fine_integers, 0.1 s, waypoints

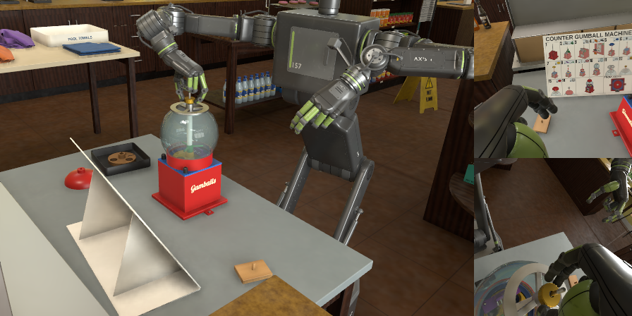R 436 -200 340, 0 0 -100, -36 93 1, 31, tips 15 24 124, 24 70 125, 7 70 125, -10 40 66, -21 39 59. L 380 146 341, -1 -51 -86, -100 0 1, 70, tips 15 -5 125, 24 -89 125, 6 -89 125, -10 -41 66, -21 -39 60. Base. Camera 1319 616 722, -73 -53 -43, -60 80 5
43552,-20047,34024,5694,-30869,-73,3054,1506,2419,12414,2393,6957,12511,675,6989,12517,-975,4012,6564,-2125,3917,5922,38002,14582,34109,19190,-19187,5125,6963,1505,-451,12462,2382,-8879,12526,598,-8950,12512,-978,-4065,6639,-2101,-3888,5953,0,0,0

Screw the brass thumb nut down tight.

43577,-20057,34039,5690,-30872,-66,2829,1501,2625,12415,2394,6503,12511,675,6689,12517,-979,4023,6540,-2078,3894,5839,37962,14600,34107,19193,-19196,5135,6875,1532,-465,12459,2338,-8781,12538,596,-8967,12514,-981,-4068,6644,-2160,-3858,5964,-22,46,0
